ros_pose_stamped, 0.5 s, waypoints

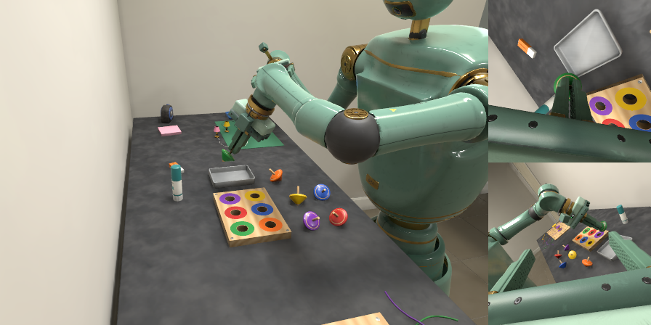R 368 -314 1045, 42 91 -7, 84 -41 -35, 110. L 540 -87 917, 39 -28 -88, -55 70 -46, 5. Camera 737 749 1290, -23 -87 -44, -97 25 2
right_pose: {position: {x: 0.3680, y: -0.3142, z: 1.0447}, orientation: {x: -0.676, y: -0.279, z: -0.500, w: 0.464}}
right_gripper: {position: 0.1100}
left_pose: {position: {x: 0.5396, y: -0.0873, z: 0.9170}, orientation: {x: -0.333, y: 0.910, z: -0.204, w: 0.138}}
left_gripper: {position: 0.0047}

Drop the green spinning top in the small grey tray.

right_pose: {position: {x: 0.3678, y: -0.3140, z: 1.0447}, orientation: {x: -0.676, y: -0.279, z: -0.500, w: 0.464}}
left_pose: {position: {x: 0.5186, y: -0.1231, z: 0.8523}, orientation: {x: -0.301, y: 0.921, z: -0.212, w: 0.129}}
left_gripper: {position: 0.0000}
